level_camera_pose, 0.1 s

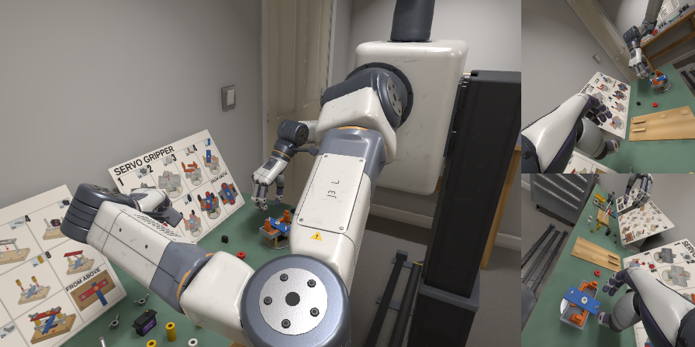R 22 479 884, 1 100 -2, -77 -1 -64, 35, tips 15 22 124, 24 72 125, 6 72 125, -10 40 66, -22 39 59. L -205 374 588, 3 92 40, -9 40 -91, 40, tips 15 -19 124, 21 -74 125, 4 -74 125, -12 -75 122, -28 -77 109. Base. Camera 596, 0 39 92, 100 1 0
R505620471501600498423499436035t500500500i500500500m500500500r500500500l500500500 L449594397503592540491540409040t500500500i500500500m500500500r500500500l500500500 B500500500

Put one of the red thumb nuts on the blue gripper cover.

R506620472500600498423499437035l501500500 Li500501500l500499500
